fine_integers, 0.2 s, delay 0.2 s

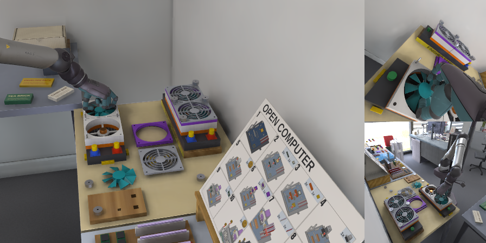R 536 282 58, 1 2 -100, 97 -24 0, 28, tips 15 17 107, 16 77 108, 6 43 70, -10 42 61, -22 40 56. Base. Camera 245 -1001 848, 36 76 -54, 91 -41 2
53571,28166,5781,-24654,-19322,-276,2844,1521,1690,10688,1593,7721,10788,614,4346,7046,-984,4210,6113,-2154,3993,5619,0,0,0

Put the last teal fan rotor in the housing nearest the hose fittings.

53511,27596,8842,-24654,-19323,-274,2835,1556,1699,10684,1579,7737,10784,614,4340,7344,-982,4204,6420,-2134,3950,5885,21,7,-1
